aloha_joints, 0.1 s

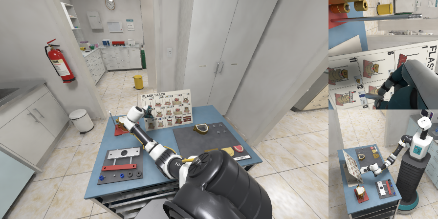R joints 27 15 78 -36 -80 4, 509 -490 1009, -30 -64 -71, 91 -42 -1, 0, tips 15 38 124, 16 57 125, 7 45 62, -10 42 56, -22 42 51. Torso joints 442. Base. Head -51 38. Camera 49 -71 1558, 50 -61 -62, -77 -63 0
[0.472, 0.256, 1.365, -0.629, -1.389, 0.063, 0.00, 0.015, 0.038, 0.124, 0.016, 0.057, 0.125, 0.007, 0.045, 0.062, -0.010, 0.042, 0.056, -0.022, 0.042, 0.051, 0.442, 0.000, 0.000, 0.000, -0.883, 0.663]

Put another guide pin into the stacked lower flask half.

[0.470, 0.260, 1.366, -0.623, -1.387, 0.064, 0.00, 0.016, 0.048, 0.120, 0.017, 0.047, 0.121, 0.006, 0.045, 0.062, -0.011, 0.042, 0.057, -0.021, 0.042, 0.051, 0.442, 0.005, 0.017, 0.093, -0.883, 0.663]
